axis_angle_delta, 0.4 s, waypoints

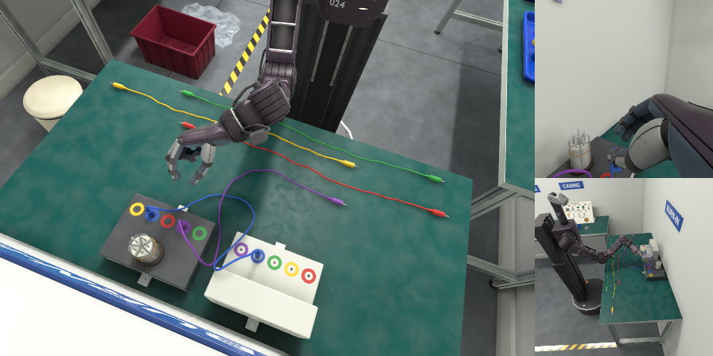R 629 -235 195, 71 -17 -68, 5 -96 29, 17, tips 13 24 105, 20 54 105, 6 54 105, -8 33 56, -18 33 50. Base. Camera 848 -58 713, -44 -5 -90, -23 97 6

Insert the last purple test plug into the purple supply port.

position: 0.0 0.0 0.0; gripper: 1.7; thumb: 0.0 0.0 0.0; index: 0.0 0.0 0.0; middle: 0.0 0.0 0.0; ring: 0.0 0.1 0.0; little: 0.0 0.0 0.0
base: -0.7 4.2 0.0
